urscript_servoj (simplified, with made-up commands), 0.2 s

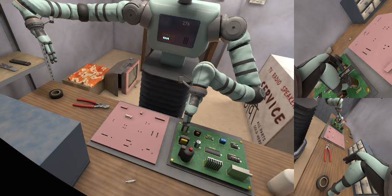R joints 2 80 18 88 144 -102 -31, 400 -500 201, -1 0 -100, 51 86 0, 81, tips 13 -10 103, 18 89 104, 3 90 105. L joints 34 40 -38 131 58 -120 101, 429 142 90, 0 -1 -100, -100 0 0, 5, tips 15 -25 91, 16 -48 92, 6 -37 55. Torso joints 222. Camera 888 86 525, -76 -18 -62, -32 94 11
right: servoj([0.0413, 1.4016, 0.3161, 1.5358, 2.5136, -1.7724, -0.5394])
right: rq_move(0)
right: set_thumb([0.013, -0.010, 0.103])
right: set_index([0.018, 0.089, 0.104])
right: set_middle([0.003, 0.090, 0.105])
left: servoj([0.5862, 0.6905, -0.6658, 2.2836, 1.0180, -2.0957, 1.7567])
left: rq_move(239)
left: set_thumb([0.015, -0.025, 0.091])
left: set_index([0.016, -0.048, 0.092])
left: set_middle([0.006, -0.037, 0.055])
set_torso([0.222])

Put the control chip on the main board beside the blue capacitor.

right: servoj([0.0414, 1.4018, 0.3162, 1.5337, 2.5143, -1.7736, -0.5406])
left: servoj([0.5253, 0.8570, -0.5543, 2.2264, 1.0098, -1.8331, 1.5501])
left: rq_move(255)
left: set_thumb([0.015, -0.028, 0.089])
left: set_index([0.016, -0.044, 0.090])
left: set_middle([0.006, -0.037, 0.056])
